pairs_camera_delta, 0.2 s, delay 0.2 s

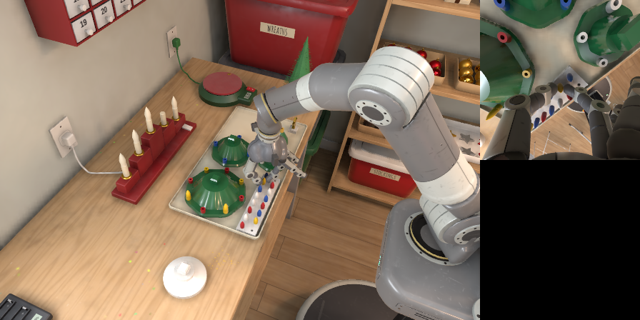R 74 56 1133, -3 69 72, 95 -21 24, 9, tips 0 -17 177, 30 124 157, 0 16 179, -30 120 161. Camera 896, 3 -70 -72

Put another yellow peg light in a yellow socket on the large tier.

position x=+0 y=-6 z=-6 rotation rx=+0.0 ry=+0.0 rz=-0.1 grip=-9 thumb thumb_x=+0 thumb_y=+8 thumb_z=-4 index index_x=+0 index_y=-12 index_z=+9 middle middle_x=+0 middle_y=-13 middle_z=-6 ring ring_x=+0 ring_y=-9 ring_z=+8
